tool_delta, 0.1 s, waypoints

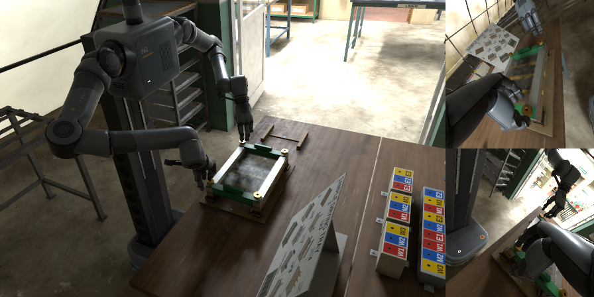R -115 759 897, 1 100 0, 25 0 97, 39, tips 17 19 123, 26 74 125, 6 75 125, -13 40 67. L 36 762 1200, -1 100 1, -20 -1 98, 40, tips 17 -18 124, 26 -75 125, 6 -75 125, -13 -41 67. Base. Camera 893, -4 57 82, 100 6 0

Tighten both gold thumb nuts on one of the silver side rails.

R499510498500500482499t500499500i500500500m500499500r500499500 L500499499501499481501t500501500i500500500m500500500r500500500 B500500501
